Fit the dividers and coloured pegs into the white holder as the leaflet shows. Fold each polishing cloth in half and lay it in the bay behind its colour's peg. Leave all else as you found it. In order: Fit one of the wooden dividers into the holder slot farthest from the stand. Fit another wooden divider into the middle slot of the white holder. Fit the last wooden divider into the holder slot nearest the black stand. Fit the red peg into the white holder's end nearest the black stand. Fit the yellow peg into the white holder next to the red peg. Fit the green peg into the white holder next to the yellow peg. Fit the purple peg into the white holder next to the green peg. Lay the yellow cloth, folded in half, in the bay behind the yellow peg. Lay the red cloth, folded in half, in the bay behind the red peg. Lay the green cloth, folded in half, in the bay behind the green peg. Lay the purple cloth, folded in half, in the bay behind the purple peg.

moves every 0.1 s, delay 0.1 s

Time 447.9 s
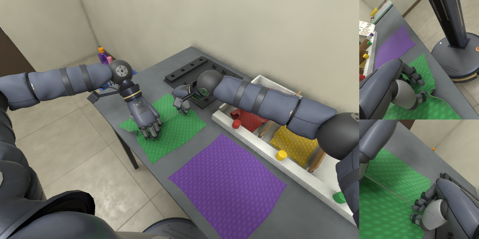C552 R501627361499600501436499577005t515525624i521544624m504548624r487547622l472549609e581570293 L470627332501600499436502577018t516468623i521442624m504429625r487439621l472437609e391567313 E520552

Li500504500l500501500
Rt500507499 Lt500498500m500503500r500502500l500501500
Rm500498499 Lt500497500i500505499m500503500l500502500
Rt501505499 Lr500503500l500502500
Ri500498499 Lt500497500i500506499m500502500l500502500
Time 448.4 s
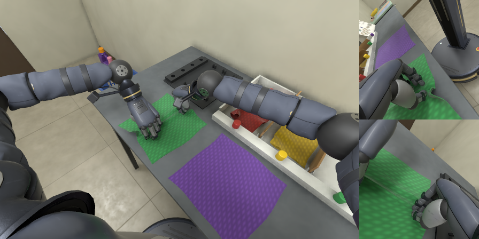C552 R501627361499600502436498577000t515532623i520544623m504545624r487547622l472549609e581570293 L470627332501600498436502577013t516466623i521443625m504433625r487441621l472439609e391567313 E520552

Lm500502500r500502500l500502500
Lt500496499i500507498m500502500r500502500l500502500
Lt500496499i500507498m500502500r500502500l500502500
Rt501506498 Lt500495499i500508498m500502500r500502500l500502500
R500500500499500500500t501511497i499495498m501497499 Lt501490497i499510497m500503499
R500497500 Lt501489497i499511496m500504499r500502500l500502500
R500493501t501508498i500498499m500501499r500502500l500502500 L498503501t501490497i499511496
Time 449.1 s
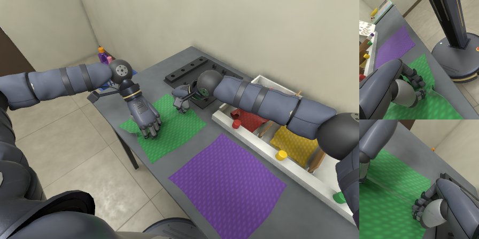C552 R501626360499600501436499577000t515535623i520545624m504544624r487547622l472549609e581570293 L470627332501600498436502577004t515461622i521446626m504437624r487445621l472443609e391567313 E520552

R500491501t501504500i501509502m499509501r500507500l499506500 Lt501493498i499510497r500502500l500502500
R500492501t500497501i501515502m499514501r500513500l500513500 L499502502m500502500
R499493501t500501502i501512502r500508500l500507500 Lt501492498l501502500
R499495501t500492501i500515501m500515501r501509499l501512500 Lt501492497i500511496m500502500r500502500
R499498501t500499501i500505500m500505501r500504500l501504500 Lt501491497i500512496m500502500l500502500
